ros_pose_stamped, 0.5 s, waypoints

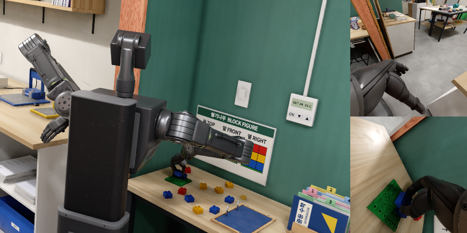R 558 -102 50, 34 -12 -93, 33 94 0, 26, tips 13 19 104, 19 57 105, 6 57 105, -9 34 48, -18 34 43. L 289 415 196, 42 40 -82, 85 -48 21, 81, tips 13 10 103, 18 -89 104, 3 -89 105, -11 -90 102, -24 -88 86. Base. Camera -1241 -542 790, 93 26 -25, 29 -95 12
right_pose: {position: {x: 0.5583, y: -0.1018, z: 0.0504}, orientation: {x: 0.164, y: 0.969, z: -0.030, w: 0.183}}
right_gripper: {position: 0.0257}
right_thumb: {thumb_x: 0.0126, thumb_y: 0.0190, thumb_z: 0.1042}
right_index: {index_x: 0.0192, index_y: 0.0573, index_z: 0.1052}
right_middle: {middle_x: 0.0061, middle_y: 0.0574, middle_z: 0.1050}
right_ring: {ring_x: -0.0086, ring_y: 0.0341, ring_z: 0.0479}
right_little: {little_x: -0.0179, little_y: 0.0336, little_z: 0.0434}
left_pose: {position: {x: 0.2892, y: 0.4151, z: 0.1963}, orientation: {x: -0.807, y: -0.507, z: -0.298, w: 0.059}}
left_gripper: {position: 0.0806}
left_thumb: {thumb_x: 0.0126, thumb_y: 0.0103, thumb_z: 0.1033}
left_index: {index_x: 0.0178, index_y: -0.0890, index_z: 0.1043}
left_middle: {middle_x: 0.0033, middle_y: -0.0895, middle_z: 0.1053}
left_ring: {ring_x: -0.0106, ring_y: -0.0901, ring_z: 0.1021}
left_little: {little_x: -0.0236, little_y: -0.0879, little_z: 0.0857}
base: {forward: 0.0000, left: 0.0000, turn_left: 0.000}

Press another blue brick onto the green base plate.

right_pose: {position: {x: 0.5608, y: -0.1033, z: 0.0300}, orientation: {x: 0.164, y: 0.969, z: -0.030, w: 0.183}}
right_gripper: {position: 0.0112}
right_thumb: {thumb_x: 0.0156, thumb_y: 0.0482, thumb_z: 0.0932}
right_index: {index_x: 0.0176, index_y: 0.0423, index_z: 0.1003}
right_middle: {middle_x: 0.0051, middle_y: 0.0433, middle_z: 0.0990}
right_ring: {ring_x: -0.0088, ring_y: 0.0342, ring_z: 0.0476}
right_little: {little_x: -0.0176, little_y: 0.0336, little_z: 0.0434}
left_pose: {position: {x: 0.2893, y: 0.4153, z: 0.1962}, orientation: {x: -0.807, y: -0.507, z: -0.297, w: 0.059}}
base: {forward: -0.0001, left: -0.0001, turn_left: 0.000}
